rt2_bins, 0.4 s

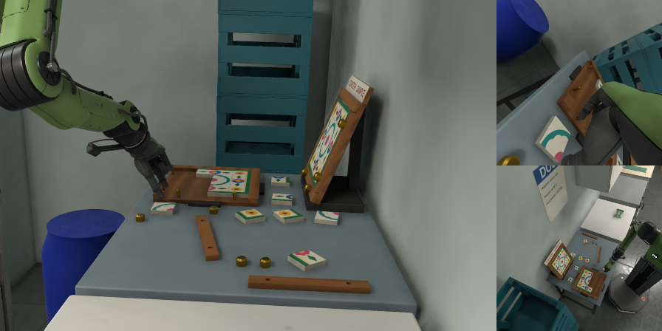R 254 -277 897, 21 -38 -90, 87 49 0, 41, tips 15 8 124, 15 85 125, 6 43 74, -10 40 66. Base. Camera -647 -992 1283, 85 46 -27, 48 -87 3

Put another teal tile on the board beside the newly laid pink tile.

0 127 128 100 126 127 127 146 128 128 128 128 128 128 128 128 128 128 128 128 128 128 128
